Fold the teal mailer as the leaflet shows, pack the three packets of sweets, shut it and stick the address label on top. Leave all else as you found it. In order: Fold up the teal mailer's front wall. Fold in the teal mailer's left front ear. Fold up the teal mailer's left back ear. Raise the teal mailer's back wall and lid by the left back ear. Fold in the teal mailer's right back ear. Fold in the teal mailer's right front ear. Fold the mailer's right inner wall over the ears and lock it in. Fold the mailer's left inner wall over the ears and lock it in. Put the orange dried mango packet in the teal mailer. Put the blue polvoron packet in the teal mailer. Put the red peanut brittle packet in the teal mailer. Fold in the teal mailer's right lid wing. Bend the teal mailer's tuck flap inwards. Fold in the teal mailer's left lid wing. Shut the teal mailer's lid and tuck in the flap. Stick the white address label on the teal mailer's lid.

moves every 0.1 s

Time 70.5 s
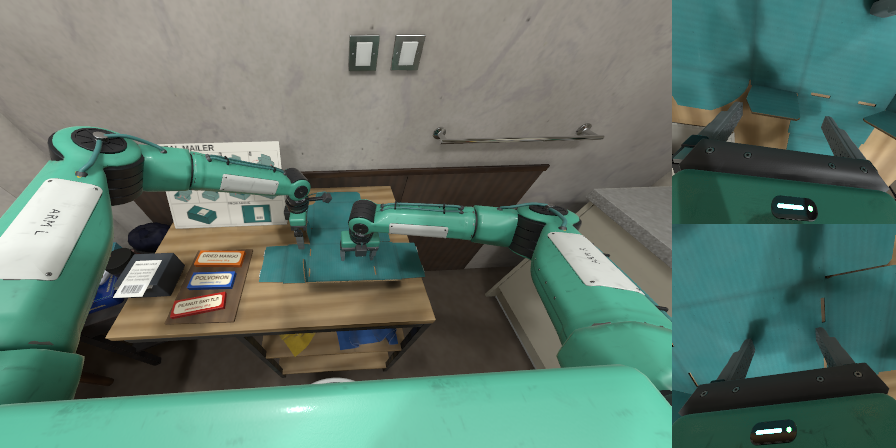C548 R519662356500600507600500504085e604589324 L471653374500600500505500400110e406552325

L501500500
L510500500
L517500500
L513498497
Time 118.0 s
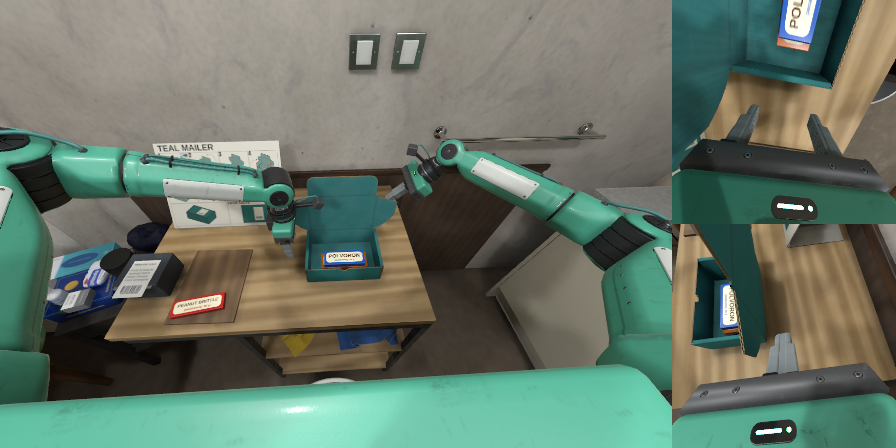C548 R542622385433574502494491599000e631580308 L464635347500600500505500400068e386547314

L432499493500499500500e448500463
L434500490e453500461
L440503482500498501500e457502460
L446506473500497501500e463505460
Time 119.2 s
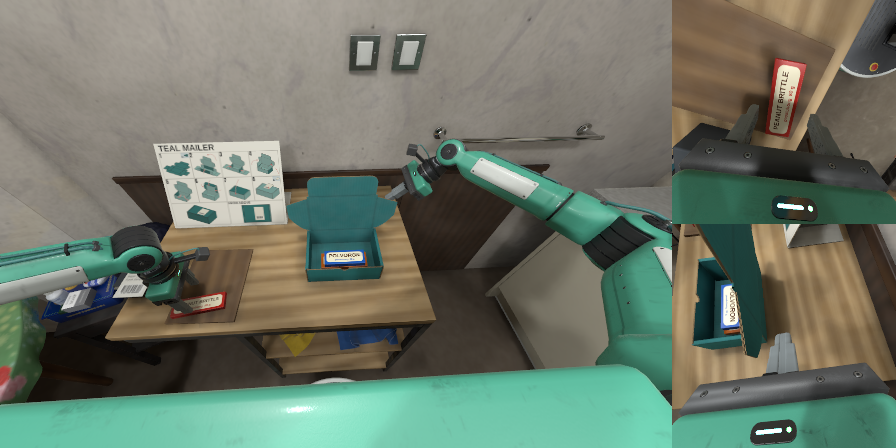C548 R543622386433574503494491599000e632581309 L405645312500600501521501402068e342557252

hold
hold
hold
hold
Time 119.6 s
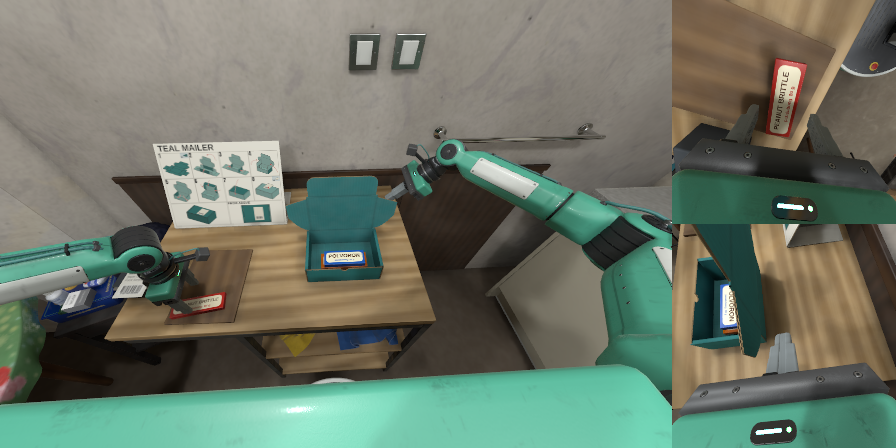C548 R542623386433574502494491599000e631580308 L404645312500600500521500402068e341557251

hold
L501499499
hold
hold
hold
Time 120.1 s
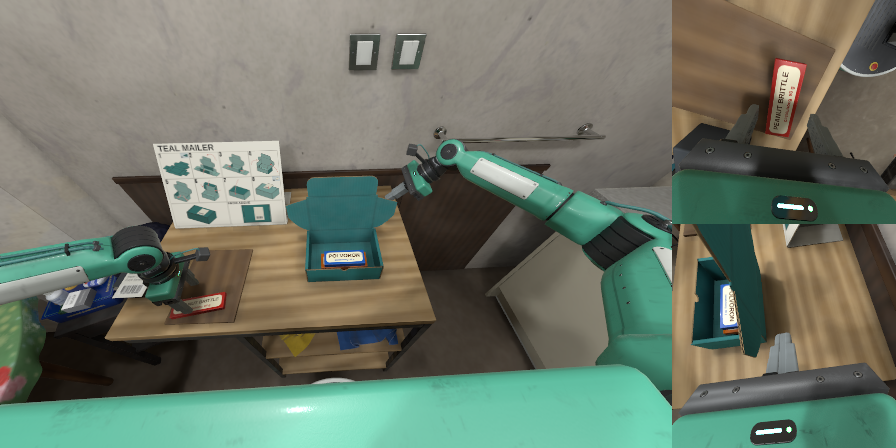C548 R542623386433574503494491599000e631581308 L405645312500600500521500402068e341557252

L499511499
L497522499
L497524499
L498520499
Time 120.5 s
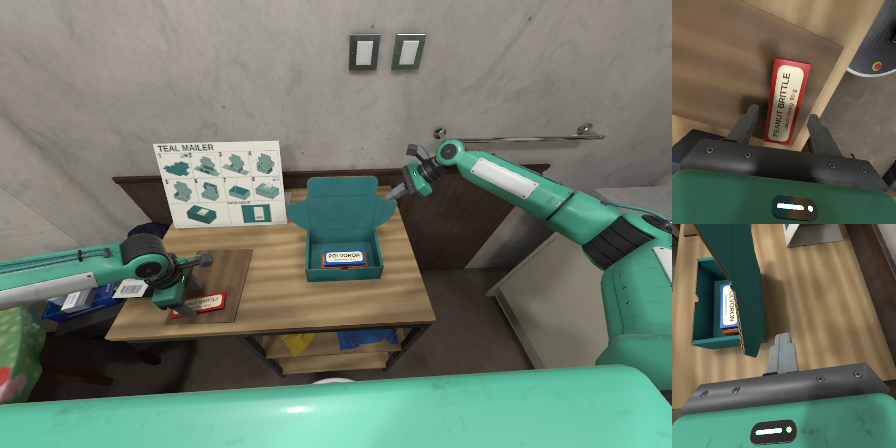C548 R542623386433574503494491599000e631581308 L404652312500600500521500402068e342559254

L499518499
L500515499
L501509499
L500502499500500500460
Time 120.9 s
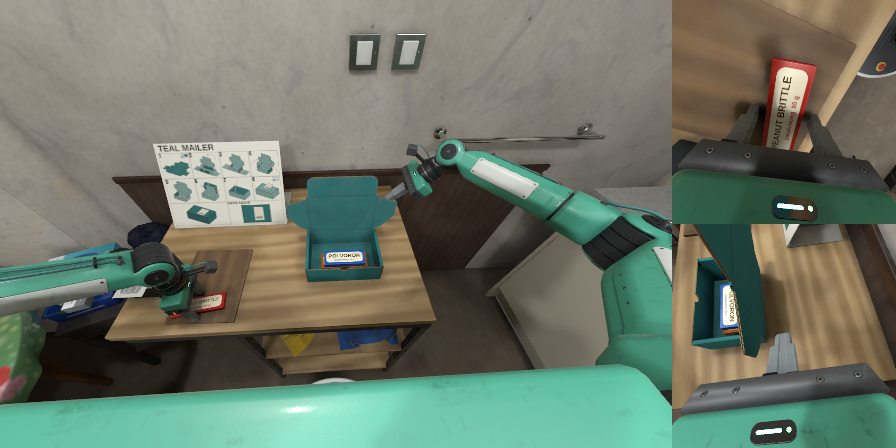C548 R542623386433574503494491599000e631580308 L404659312500600500521500402068e342561256

L500499499500500500460
L500499499500500500460
L501499499500500500490
L501499499500500500490
L500499499500500500490
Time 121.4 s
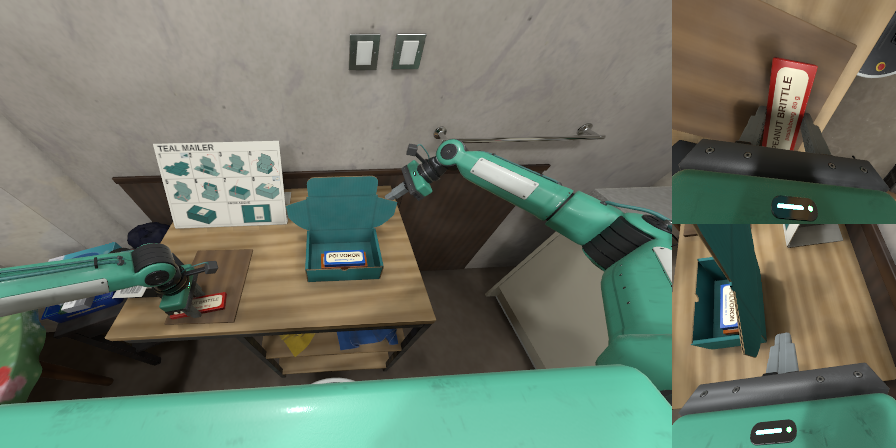C548 R542623386433574503494491599000e631581308 L404659312500600500521500402047e342561256

hold
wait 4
L501478500
L502459501
L508455506e500488498
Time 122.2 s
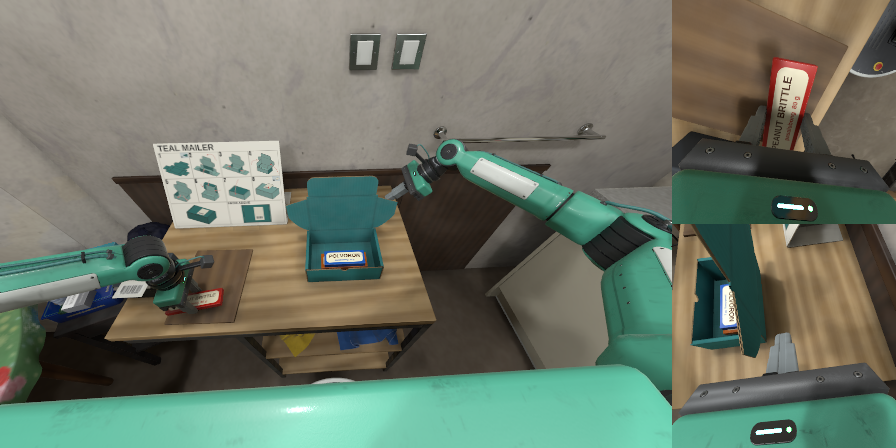C548 R542623386433574502494491599000e631580308 L404650312500600500521500402047e342559253

L517462514500502500500e505487517
L531473528500504500500e514487543
L542483539500505500500e523487561
L549488546500506500500
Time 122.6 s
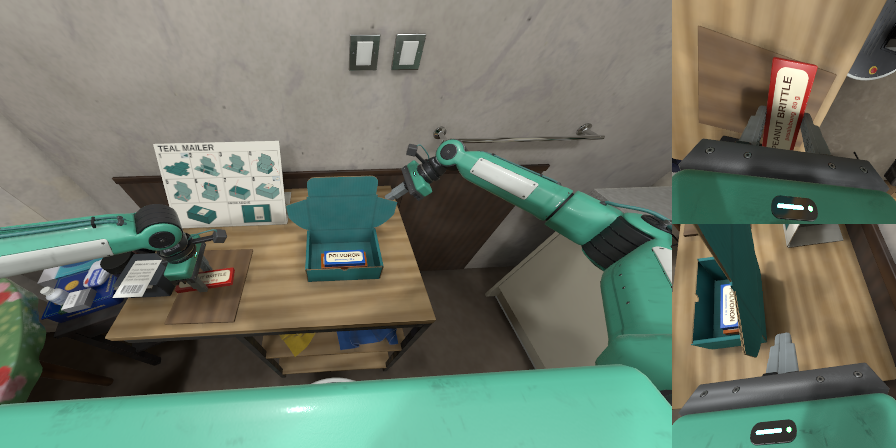C548 R542623386433574503494491599000e631581308 L416639324500600500516500401047e347554268

L553490547500506500500
L554492543501506500500
L555493537501505499500e545495555
L559495526501503499500e546496549
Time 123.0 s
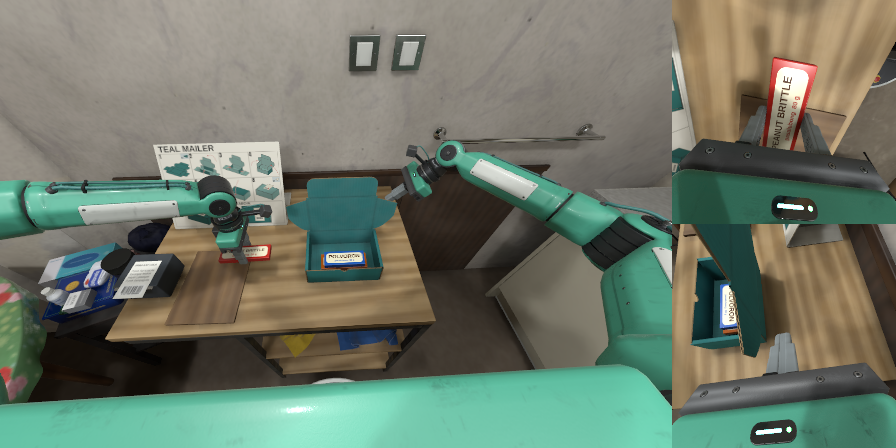C548 R542623385433574503494491599000e631581308 L438636343500600499508499400047e364551295

L563497516501502500500e548499545
L566499508e549503541
L566500504e552504537
L565501502e554505533
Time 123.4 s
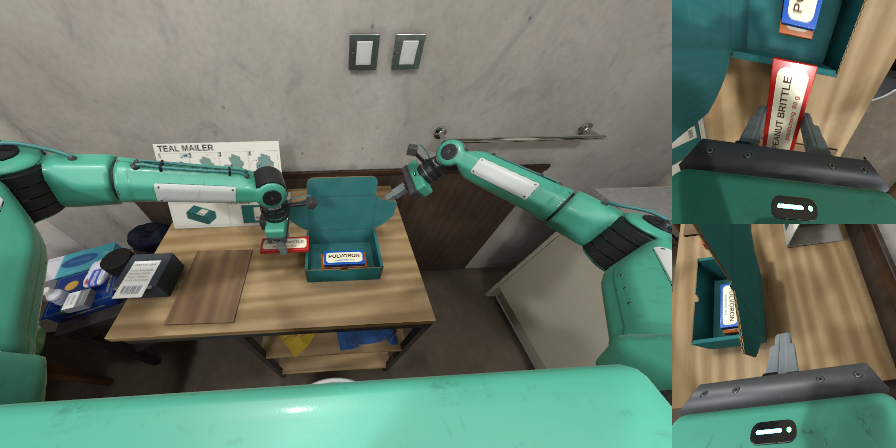C548 R542623385433574503494491599000e631580308 L466635348499600500506500400047e385550313

L565500502e555507529
L565500502e557507525
L563502502e555507520
L555507502e550509515
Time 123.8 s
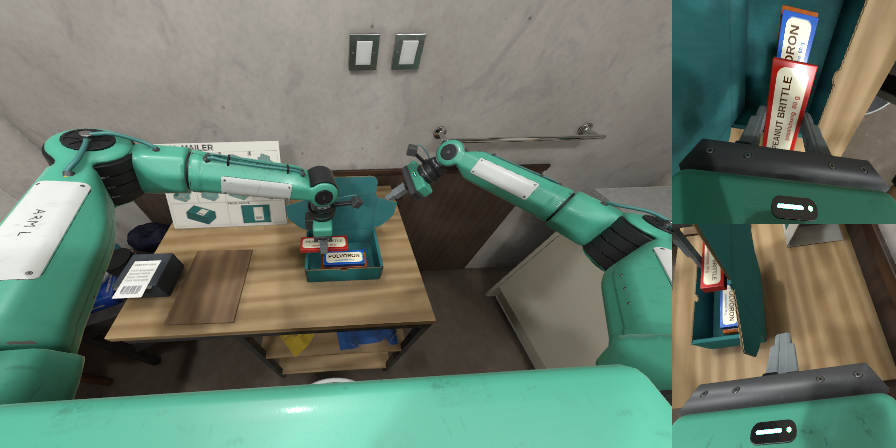C548 R542623385433574502494491599000e631580308 L495636349500600500506500400047e409553325

L541514501
L521525500
L506532500
L499529499
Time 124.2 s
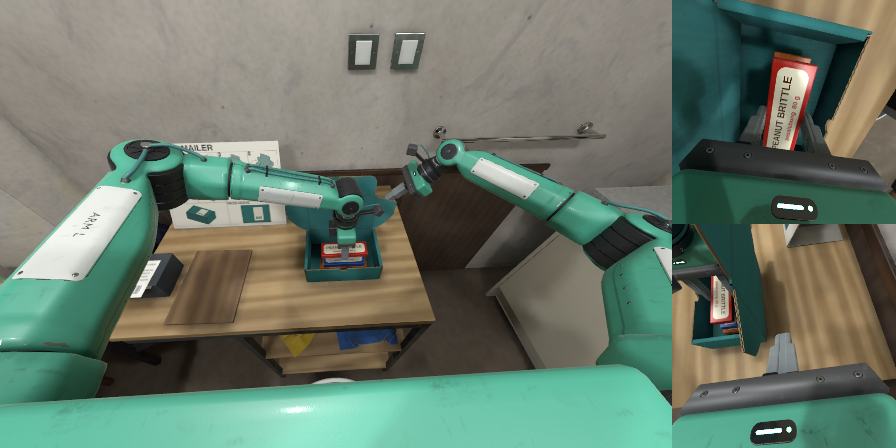C548 R542623385433574503494491599000e631580308 L507646350500600500506500400047e421560328

L498519499
L498509499
L499503499501500500516
hold
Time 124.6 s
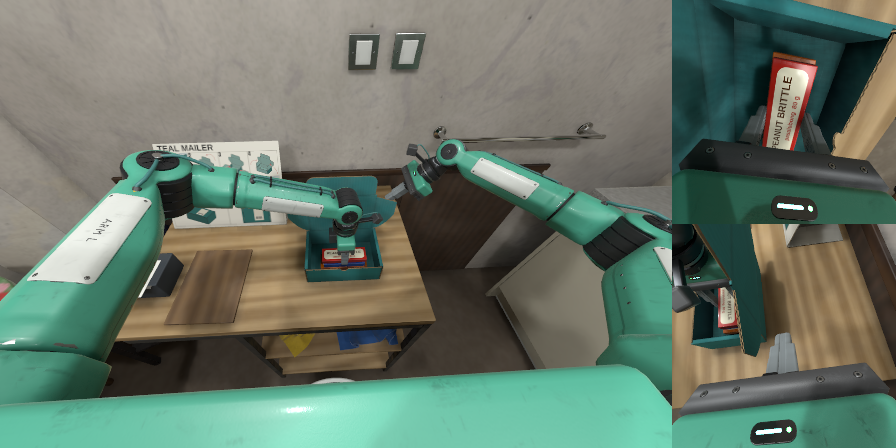C548 R542623385433574503494491599000e631580308 L507652350500600500506500400053e422564328

hold
hold
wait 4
L498499499
hold
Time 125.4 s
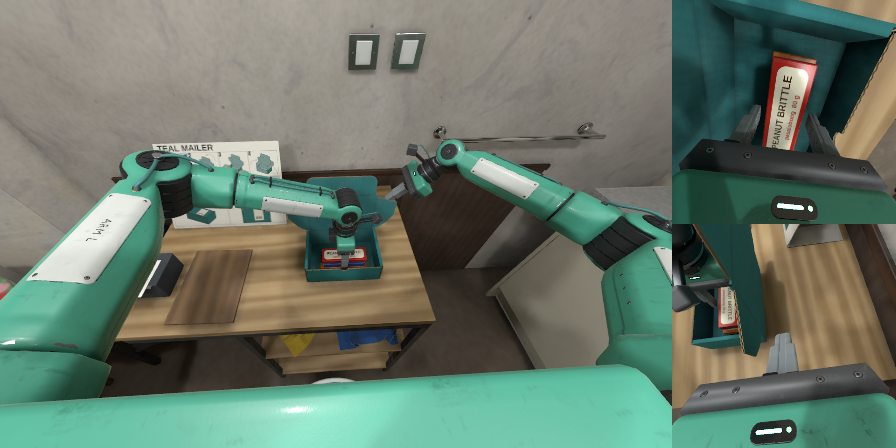C548 R542623385433574502494491599000e631580308 L506652350500600501506501400063e422564328

hold
L499499499
hold
L499495499
L499473499e497484500
Re498499502 L497450499500500498500e490471499
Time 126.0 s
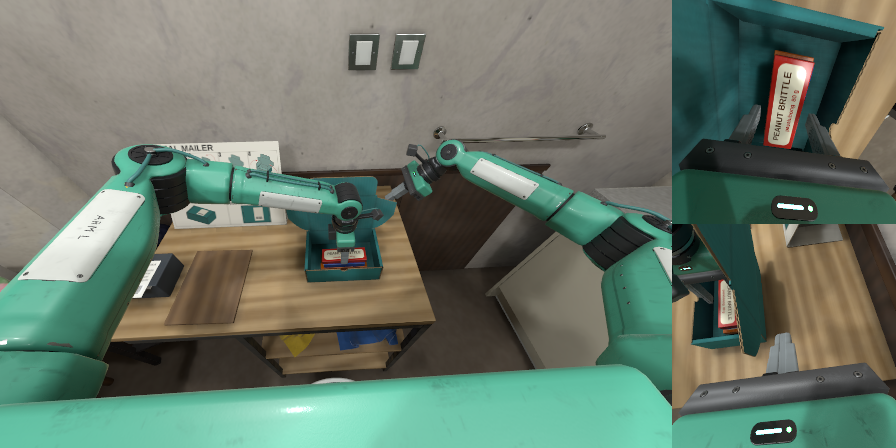C548 R542623385433574502494491599000e631581307 L506645350500600501506501400063e421561327

L491440499500500494500e476470495
L482443498500500490487e459476489
L475444498500500486500
L471447499500500484500
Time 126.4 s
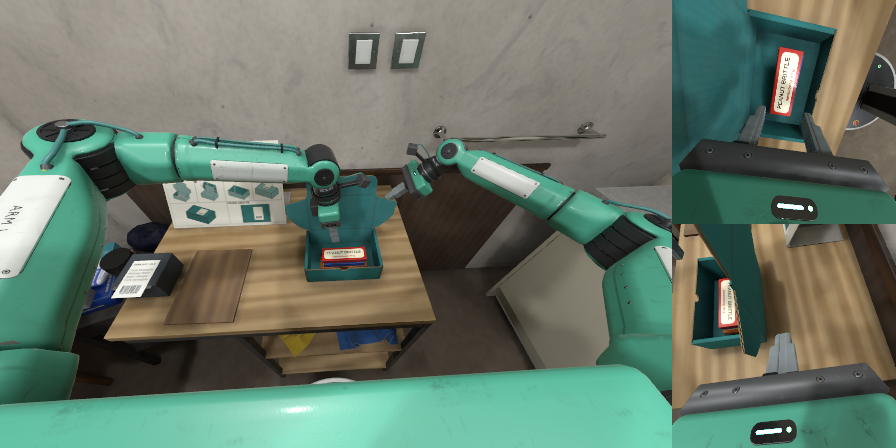C548 R542622385433574502494491599000e631580308 L498619350517599501506500400050e404549323

L470448505501500483500
L472450512501500484500e453497476
L473452521500500486500e465499480
L474454528500501487500e475499484
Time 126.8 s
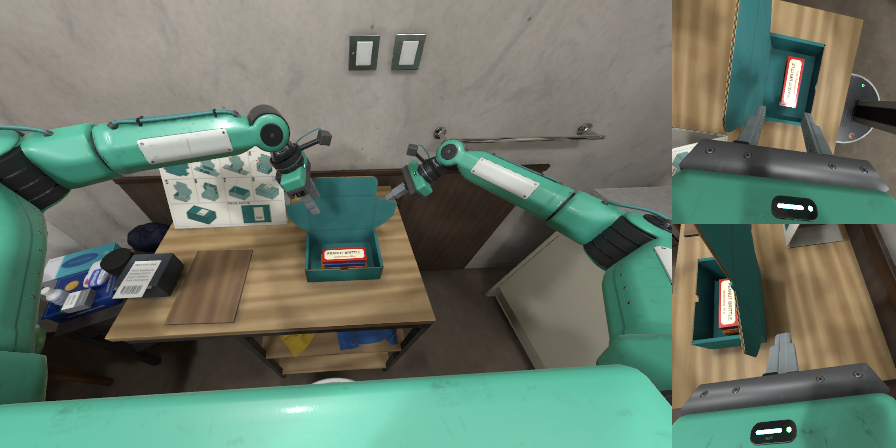C548 R542623385433574503494491599000e631580308 L488601355536593503506501400050e384547313

L474456533501500488500
L476458533502500489500
L485474520501500493500
L494491506
